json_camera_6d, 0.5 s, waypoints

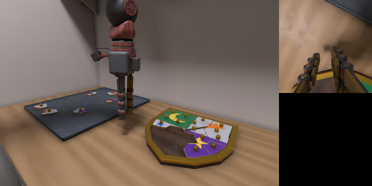R -48 57 445, -1 96 29, 19 -28 94, 24. Base. Camera 265, 1 -96 -29
{"arm": {"position": [-0.048, 0.057, 0.445], "rotation": [-0.982, -0.062, 0.177, 0.187, -0.280, 0.942], "gripper": 0.024}, "base": [0.000, 0.000, 0.000]}

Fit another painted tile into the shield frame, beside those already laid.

{"arm": {"position": [-0.236, 0.027, 0.535], "rotation": [-0.994, -0.042, 0.100, 0.108, -0.289, 0.951], "gripper": 0.024}, "base": [0.000, 0.000, 0.000]}
